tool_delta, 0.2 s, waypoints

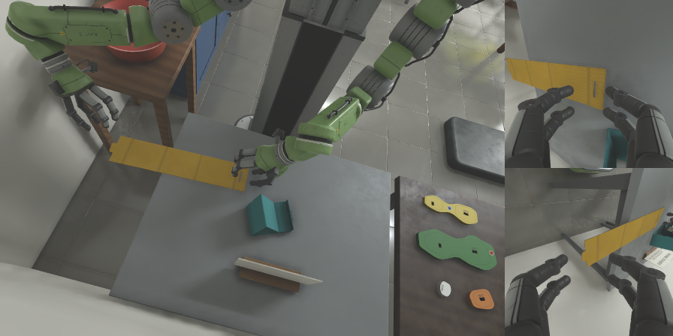R -304 707 450, 45 77 -45, 80 -57 -18, 60, tips 18 -38 147, 18 38 147, -18 38 147, -18 -38 147. L 105 730 336, -49 87 3, 86 48 -17, 46, tips 19 32 147, 18 -31 146, -18 -31 146, -18 31 146. Base. Camera 776, 15 89 43, 99 -17 0

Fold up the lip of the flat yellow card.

R495501543499500498500i500501500m500501500r500499500 L500501502501499499501t500500500i500499500m500499500r500500500 B500500500
